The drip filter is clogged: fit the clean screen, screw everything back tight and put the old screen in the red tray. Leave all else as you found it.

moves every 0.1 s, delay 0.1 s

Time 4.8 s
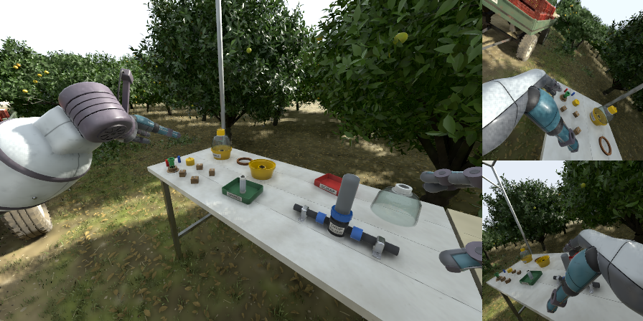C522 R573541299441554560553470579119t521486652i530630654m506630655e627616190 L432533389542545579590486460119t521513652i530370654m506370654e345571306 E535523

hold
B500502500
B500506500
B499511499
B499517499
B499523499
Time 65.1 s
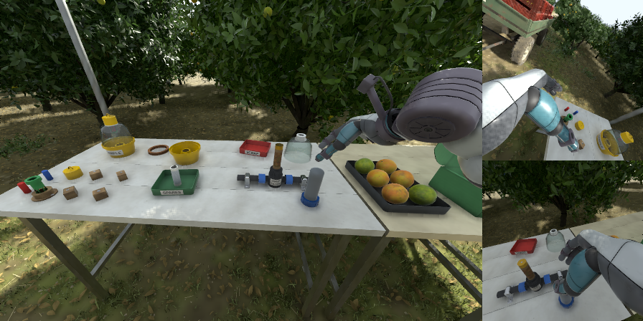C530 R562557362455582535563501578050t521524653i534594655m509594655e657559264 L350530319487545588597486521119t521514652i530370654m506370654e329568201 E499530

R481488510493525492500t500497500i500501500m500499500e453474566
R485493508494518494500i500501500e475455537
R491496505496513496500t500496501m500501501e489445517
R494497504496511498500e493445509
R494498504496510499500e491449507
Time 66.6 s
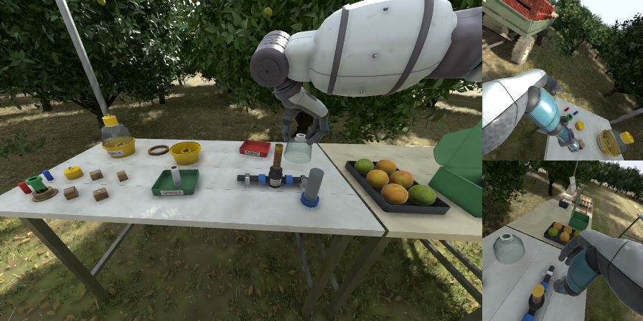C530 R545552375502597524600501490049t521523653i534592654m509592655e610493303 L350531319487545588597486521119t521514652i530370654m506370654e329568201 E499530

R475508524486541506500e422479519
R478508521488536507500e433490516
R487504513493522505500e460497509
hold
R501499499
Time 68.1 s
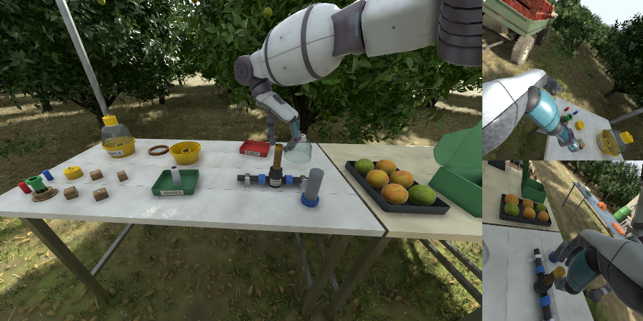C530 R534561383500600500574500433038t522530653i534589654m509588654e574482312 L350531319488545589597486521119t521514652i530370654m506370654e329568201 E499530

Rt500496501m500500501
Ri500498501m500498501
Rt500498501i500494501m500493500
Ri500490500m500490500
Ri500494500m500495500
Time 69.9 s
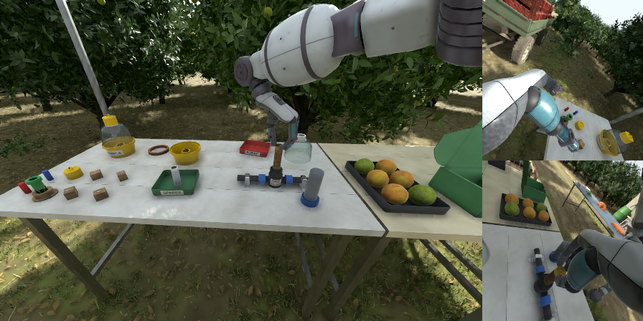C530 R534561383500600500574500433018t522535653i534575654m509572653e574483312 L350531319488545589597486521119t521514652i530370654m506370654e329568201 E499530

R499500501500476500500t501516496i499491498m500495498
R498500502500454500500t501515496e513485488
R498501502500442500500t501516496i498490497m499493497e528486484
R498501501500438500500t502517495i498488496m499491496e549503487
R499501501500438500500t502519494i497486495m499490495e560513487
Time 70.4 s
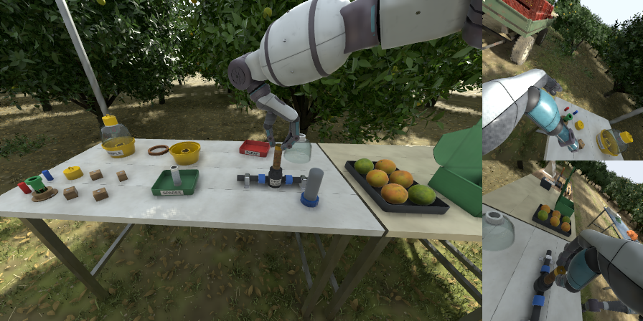C530 R534561384500600500598500480019t521536653i534576655m509574654e580478308 L350530319488545589597486521119t521514652i530370654m506370654e329568201 E499530

R499501500501439500500t502520494i497485495m500489495
R498500499501439501500e560508475
R498500499500439501500
R498501499500440501500e560518472
R498501498500443501500
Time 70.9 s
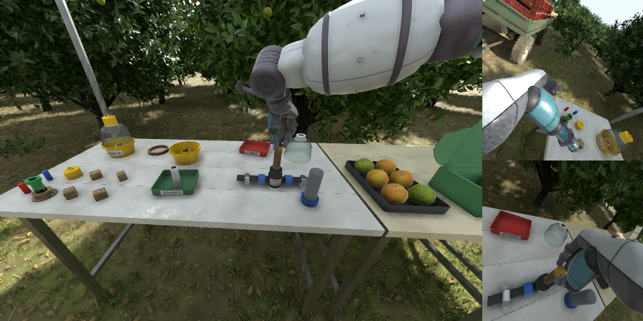C530 R534561384501600499563500578018t521537653i534576655m509574654e609484298 L350530319488545589597486520119t521514652i530370654m506370654e329568201 E499530

R498501498500448501500e547526478
R498501498500454501500
R498501498500458501500e533537490
R498501498499460502500
R499501498499461502500t505520494m499488495e520544501
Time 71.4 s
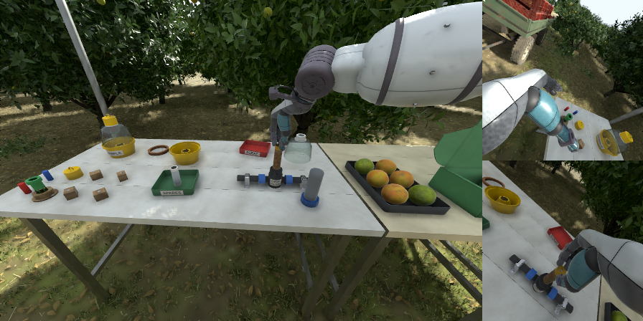C530 R534561384502600501479500598018t520537652i533576655m509575654e631497288 L350531319488545589597486521119t521514652i530370654m506370654e329568201 E499530

R499501498499461501500
R499501498499461501500
R499501498499462501500
R499501498499462500500
R500501498499460500500
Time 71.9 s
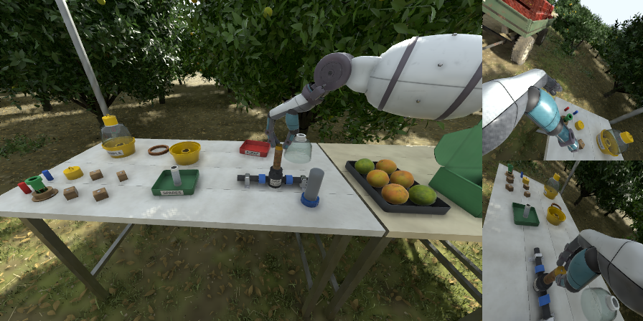C530 R535561384500600501421500562018t521537653i533576655m509574654e636515290 L350531319488545588597486521119t521514652i530370654m506370654e329568201 E499530

R500501499498456500500e479519524
R500501499498455500500
R500501499499468500500
R500501499499486500500
hold
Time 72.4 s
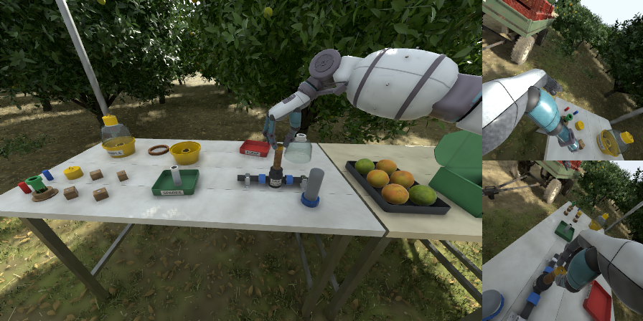C530 R534561384499600501400499496018t522536653i533575655m509573654e627524301 L350531319487545588597486521119t521514652i530370654m506370654e329568200 E499530

R501500498499500499500
hold
Rt503518495i498488496m499492497
R501502499499499500500t501508499i499495499m500497499
R501503500499497500500t500499500i500501500m501500500
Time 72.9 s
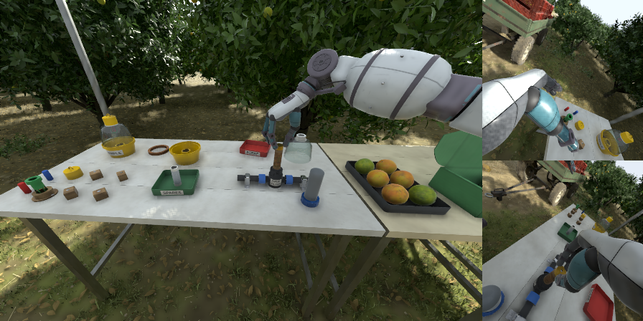C530 R534561384500600501400500493018t521536653i533575655m509573654e626524302 L350531319488545588597486521119t521514652i530370654m506370654e329568201 E499530

R501503500500499500500m500501500
R501503500500504499500i500501500e504497496
R501503499500518499500t500500499m500501500e515492487
R501501499500535500500t500498500i500502500m500502500
R502500499500544501500t500494500i500507499m500507499e527485473
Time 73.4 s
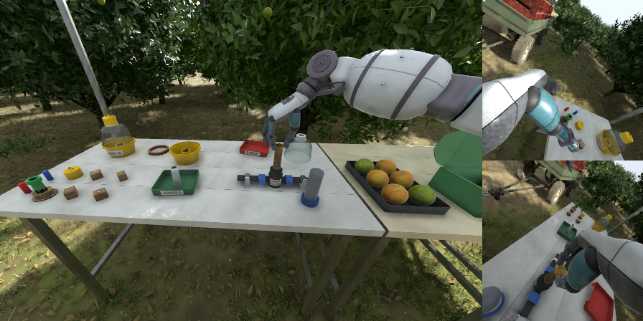C530 R534562384501600500400501501022t521534653i534577655m509575654e627523301 L350531319488545588597486521119t521514652i530370654m506370654e329568201 E499530

R501499499501543501500i500509499m500510499
R500499499501540501500t500497501i500506500m500509500e516478478
R499500499501539501500t500501500i500502500m500503500
R499500499501539501500i500499500m500499500
R500499499501539501500t500502500m500499501e502486493
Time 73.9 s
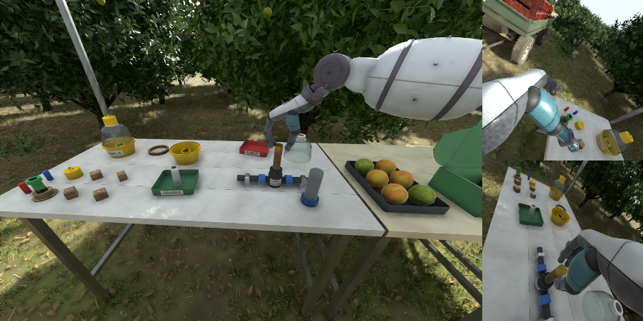C530 R535562384501600499426501567037t521529653i534586655m509586654e636513290 L350530319488545589597486521119t521514652i530370654m506370654e329568201 E499530

R500499499501539501500m500499501e498502503
R499500500501541500500t500501500e493519514
R499501501501545500500e485515520
R498500501501548500500
R498498501501552499500e464483526
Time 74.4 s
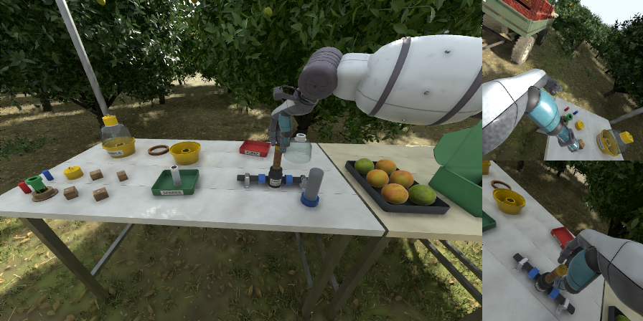C530 R535562383499600499489501599034t521531653i534585654m509585655e634515293 L350530319487545588597486521119t521514652i530370654m506370654e329568201 E499530

R498499500501555499500
R498499501501558499500e449481531
R498501501500560499500e443476529
R498500501500561498500e437463523
R498499501500562498500e434454515
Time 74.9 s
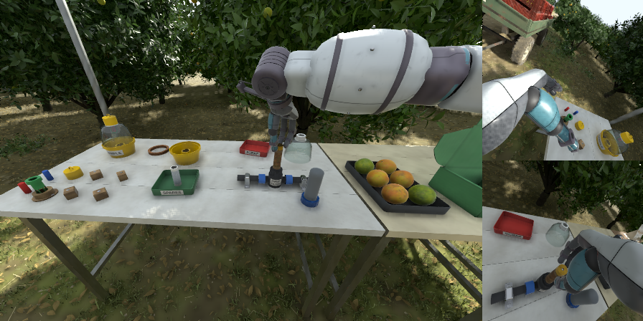C530 R534562384498600500577502564033t521531653i534585654m509585655e612507307 L350530319487545588597486521119t521514652i530370654m506370654e329568201 E499530

R499498501500562498500e436456509
R500498501500559499500e440465507
R501498502500546499500e457480505
R501498502500531499500
R502499501500523499500e487503505
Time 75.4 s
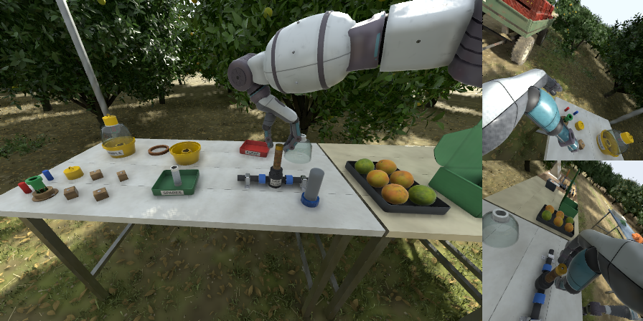C530 R533562384499600500595501469033t521531653i534585654m509585655e584489313 L350531319487545588597486521119t521514652i530370654m506370654e329568201 E499530

R501500501500521499500e487500503
R500500500500521500500e485494501
R499501500500519500500t500501500i500499500m500497500e475480495
R500500500500513500500t500505500i500495500m500494500e474475492
R500498500500507500500t500508500i500492500e481482494
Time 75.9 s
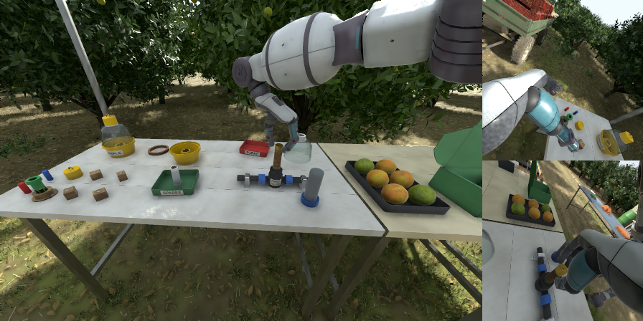C530 R534562384500600500576500435033t521531653i534584654m509584655e575486313 L350530319487545588597486521119t521514652i530370654m506370654e329568201 E499530

R500499500500501500500t500506500i500496500m500494499
R501500500500492500500i500501500m500495500
R501501500500471500500t500500499i500498500m500499500e507488491
R500500500500451500500t501506498i499495499m500498499
R500500499500442499500t501512497i499492498m500495497e536491486
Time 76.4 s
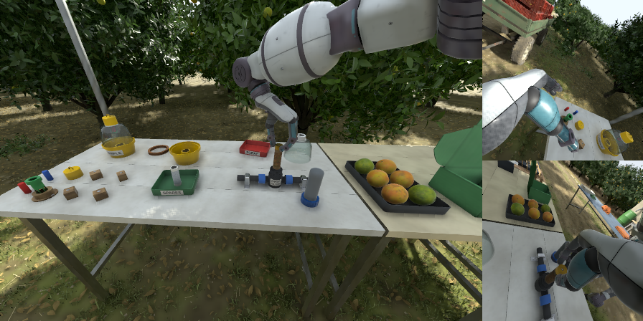C530 R534562384500600500583500444022t521537653i534581655m509578655e572479310 L350530319488545588597486521119t521514652i530370654m506370654e329568201 E499530

R500500499500441500500t501515496i499492497m500493496e557511491
R501500500500441500500t501515496i499491498m500492497e566522491
R501499500500440500500i498491497
R501499500501440500500e562511476
R501499500500440501500e562512472
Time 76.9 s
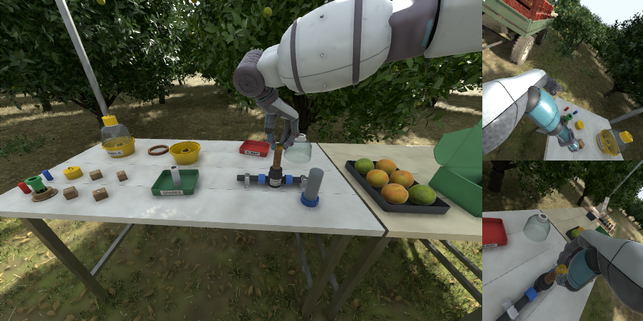C530 R534562384501600499589500545019t521539653i534578654m509577654e598483303 L350530319488545589597486520119t521514652i530370654m506370654e329568201 E499530

R501499500500441501500i499492498
R501500500500444501500e556524473
R500500500500450502500
R500499501500455502500e536525482
R499500501500459502500
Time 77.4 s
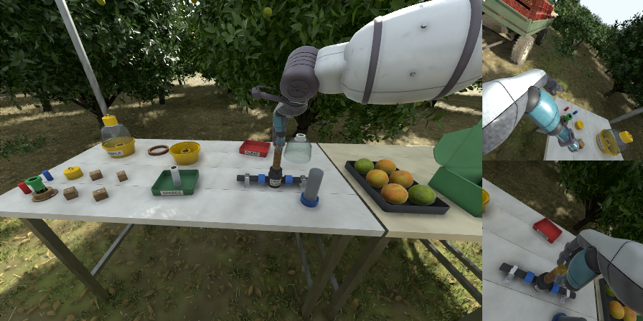C530 R534562384502600500508500600019t521539653i534579655m509577654e625492291 L350530319488545589597486520119t521514652i530370654m506370654e329568201 E499530

R499500501499461501500e525539496
R499499501499461501500e520550504
R500500501499461501500
R499500500499462501500
R498500500499463501500
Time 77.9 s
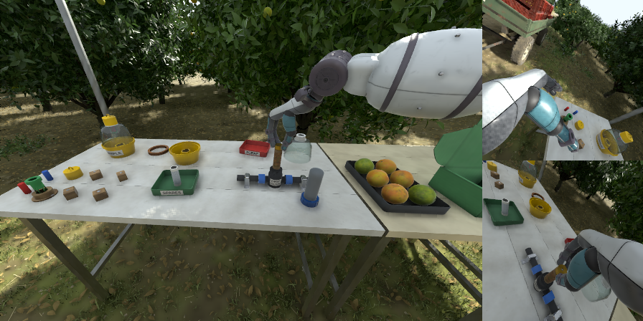C530 R535562384501600500440500580019t521538653i534578655m509577654e636511289 L350530319488545589597486521119t521514652i530370654m506370654e329568201 E499530

R499500500499462501500
R499500500499460500500e485519520
R498500501499457499500
R498500501499455499500e471512528
R498500500498468500500
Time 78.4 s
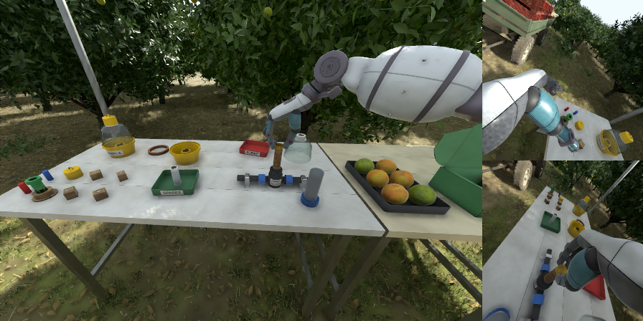C530 R535562384500600501402500522019t522538653i534578655m509577654e632522297 L350530319487545588597486521119t521514652i530370654m506370654e329568201 E499530

R498500500498486500500
R499499499
hold
Rt500514496i499494498m500495498
R499500499500498499500t500506498i500497499m500498499
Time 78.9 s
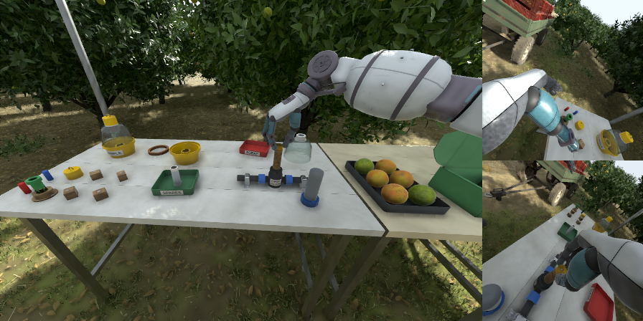C530 R535562385499600501400499494019t522538653i534578654m509576654e626524302 L350530319487545588597486521119t521514652i530370654m506370654e329568201 E499530

R499500499500497499500t500499500i500501500m500501500
R499500500499499500500
R500500500499503500500i500501500m500501500
R500500499500518500500t500500499i500501500m500501500
R500500499500535500500t500499500i500503500m500502500e524488477
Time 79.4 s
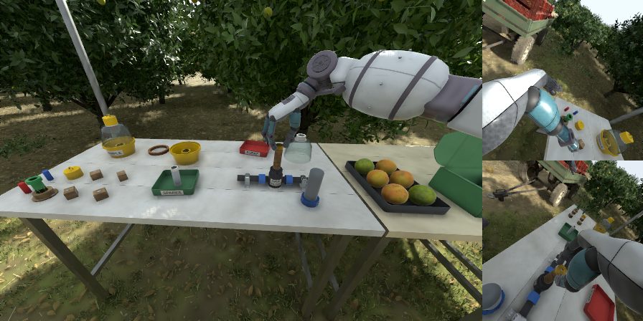C530 R535562385500600500400500493023t522536653i534579655m509577654e626524303 L350531319488545589597486521119t521514652i530370654m506370654e329568201 E499530

R501499498500543500500t500495500i500505500m500507500
R500499497501542501500t500495500
R500500498501540501500t500497500e517481478
R500500500501539501500
R500499500501539500500e504474487
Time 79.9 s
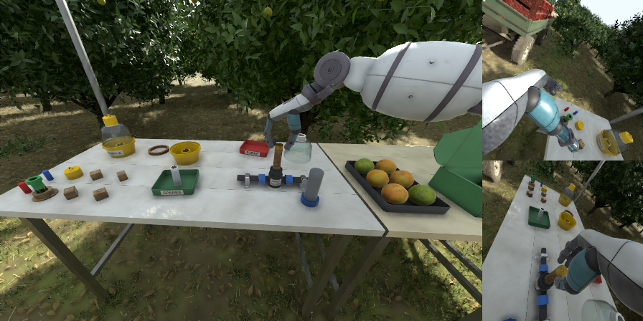C530 R535562384500600499418501557034t522530653i534584655m509584654e636516292 L350530319488545589597486521119t521514652i530370654m506370654e329568201 E499530

R500500499501538500500t500501500e500486495
R499500499501538500500e499504503
R500502500501541500500e494522514
R500500501501545500500e484513520
R499500500501548500500
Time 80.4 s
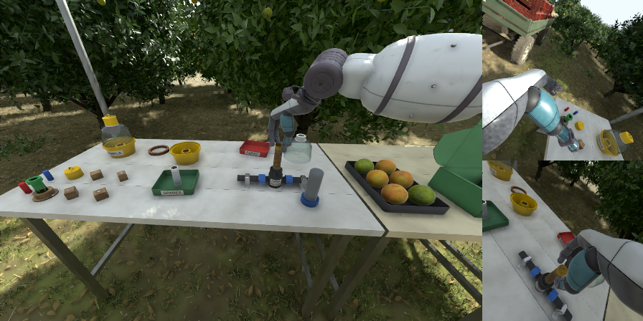C530 R534562384500600499473501596033t522531653i534584655m509585654e635515292 L350531319488545589597486521119t521514652i530370654m506370654e329568201 E499530

R498498500501552499500
R498499499501555499500e456480529
R498500501500558499500
R499500501499560498500e443478530
R499501501499561498500e436461523
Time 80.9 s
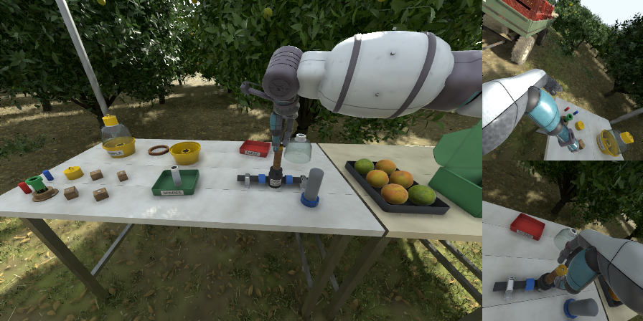C530 R534562384498600500562501579033t522531653i534584655m509585654e618510305 L350531319487545588597486521119t521514652i530370654m506370654e329568201 E499530

R499499501500561498500e434448513
R500498500500562498500e433452509
R500498500499559498500e440466507
R501498502499546498500
R501498502500531499500e476498507
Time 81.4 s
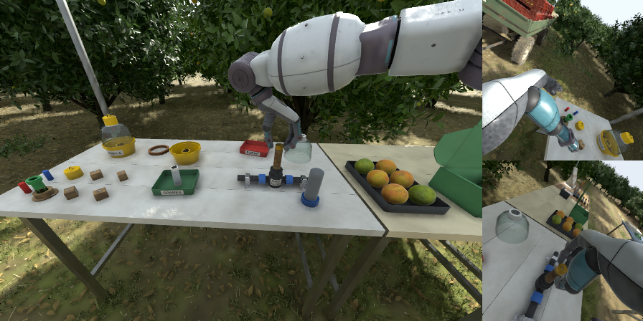C530 R534562384499600500598501483033t522531653i534584655m509585654e588490312 L350530319487545588597486521119t521514652i530370654m506370654e329568201 E499530

R502500501500523500500e485499504
R500499500500521500500e484495502
R500500499499521500500e482492501
R499500500499519500500t500501500i500498500m500498500e475480495
R500500501500513500500t500505500i500494500m500494500e475477493
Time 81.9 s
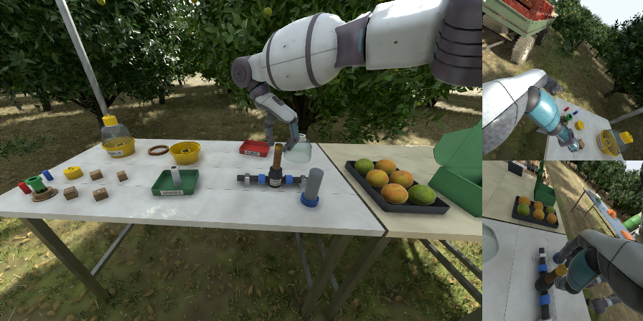C530 R534562384500600500580500440033t522531653i534584655m509585654e578488314 L350530319487545589597486521119t521514652i530370654m506370654e329568201 E499530

R500499500500506500500t500508500i500495500m500491500e482483494
R501499500500500500500t499509500i500495500m500495500
R501499500500490500500t499503500i499500500m500499500
R501501500500468500500t500501499i499497499m500497499e508487491
R500500499500450499500t501508497i499494498m500494497
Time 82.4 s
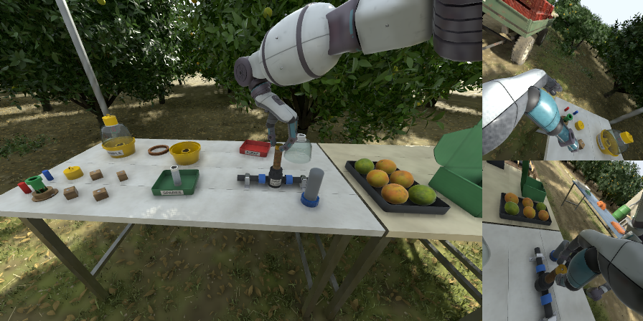C530 R534562384500600500576500434021t521538653i534580655m509579655e571481311 L350530319488545589597486521119t521514652i530370654m506370654e329568201 E499530

R500499498500442499500t502515496i499491498m499491497e539493486
R500500499500441500500t502516496i499492498m499491497e560515492
R501499500500441501500i499491498e568522490
R501499499501440501500
R501499499501440501500e562511475
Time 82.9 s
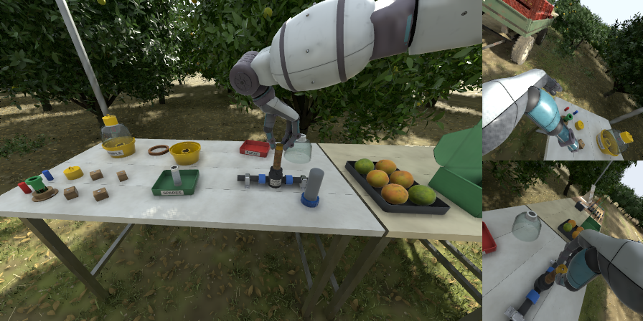C530 R534562384500600499596500527019t522538653i534578655m508577654e592482305 L350531319488545589597486520119t521514652i530370654m506370654e329568201 E499530

R501499499501440500500t501516495e561512471
R501500500500442501500
R501499500500444501500e556526474
R501499500500450502500
R501499500500456502500e536525482
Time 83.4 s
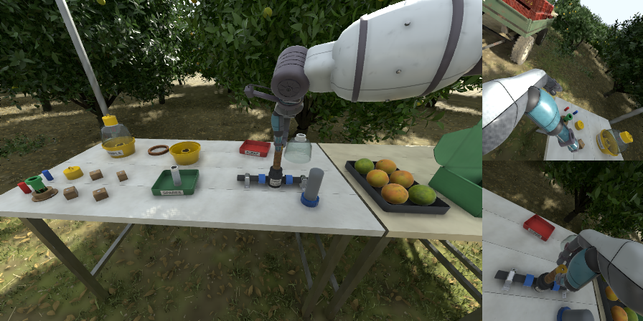C530 R534562384502600499524500597019t522539653i534578655m508577655e621490292 L350530319488545589597486520119t521514652i530370654m506370654e329568201 E499530

R500499501499459502500e530531489
R500499501499460501500e525539496
R501499501499461502500e520547502
R500500501500462501500
R500500501499462501500
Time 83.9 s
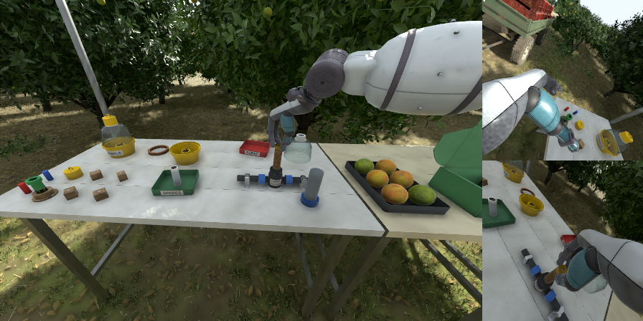C530 R534562384501600500450500587018t522538653i534577655m508577655e636507288 L350531319488545589597486521119t521514652i530370654m506370654e329568201 E499530

R500499501499462501500
R500500501499462501500t499516495
R499499501499460500500e484519521
R499499501499457499500
R499499502499456499500e470512529
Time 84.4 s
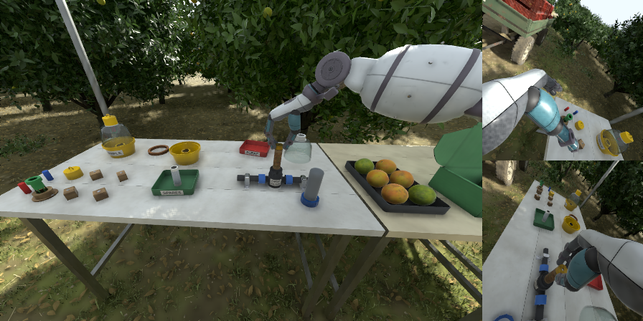C530 R535562384500600501406500535018t522538653i534577655m508576655e634521295 L350531319488545588597486521119t521514652i530370654m506370654e329568201 E499530

R499499501498470500500
hold
R499499501499498499500
hold
Rt500513496i498494498m500494497
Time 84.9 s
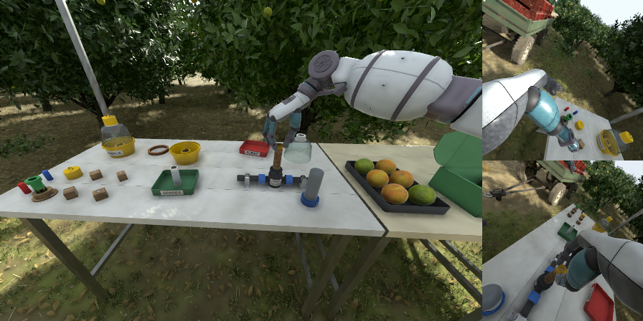C530 R535562384499600501400499493019t522538653i534577655m508576654e626525302 L350530319487545589597486521119t521514652i530370654m506370654e329568201 E499530

R499499500499499500500t500505499i499498499m500498499
R499499500499497500500t500499500i500501500m500501500
R499499500500499499500
R499500500500504499500i500501500m500501500
R499500500500520500500t499500500i500501500m500501500e514492488
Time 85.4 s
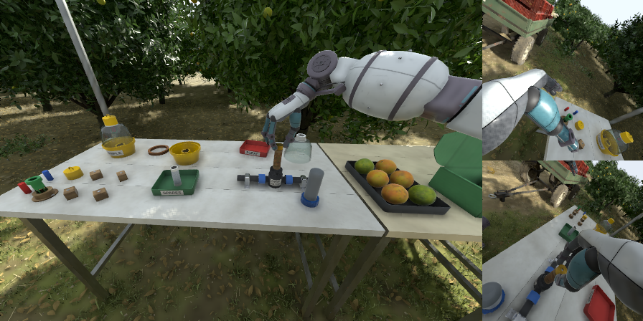C530 R535562384500600500400500491022t523536653i534579655m508577655e625525303 L350531319488545588597486521119t521514652i530370654m506370654e329568201 E499530

R500500499500536500500t499499500i500503500m500503500
R501499498500544501500t499495500i500506500m500507500
R500499498501542501500e521480475
R500500499501540501500t500497500m501504500
R499500499501539501500
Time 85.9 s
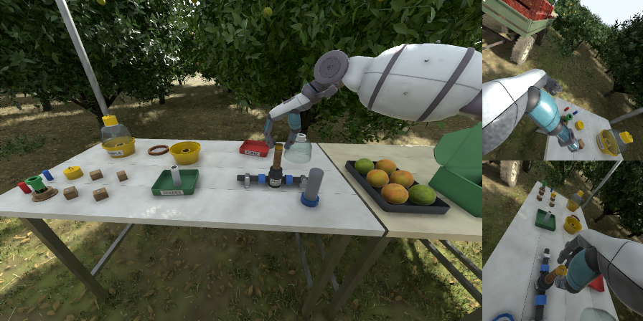C530 R535561384500600500411501546033t521531653i534584655m508583655e634518293 L350530319488545589597486521119t521514652i530370654m506370654e329568201 E499530

R500500499501538501500t500501500i499500500
R500500499501538500500e500488496
R499500499501539500500e496504506
R499501500501542500500e490517516
R500501500500545500500e484513520
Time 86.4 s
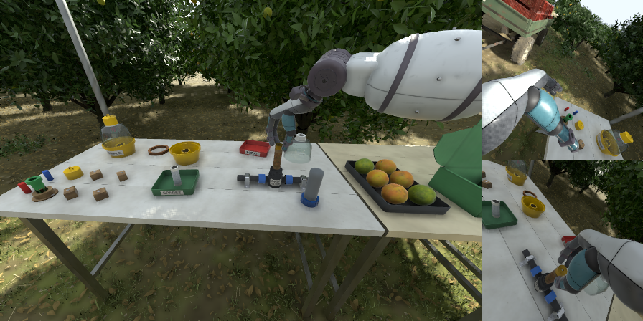C530 R534561384500600500461500592034t521531653i533585655m509585655e636512290 L350530319487545589597486521119t521514652i530370654m506370654e329568201 E499530

R499500500500548500500
R498499500501552499500e464483526
R498499500501555498500
R498499501500558498500e448482532
R498501501499560499500e442475529
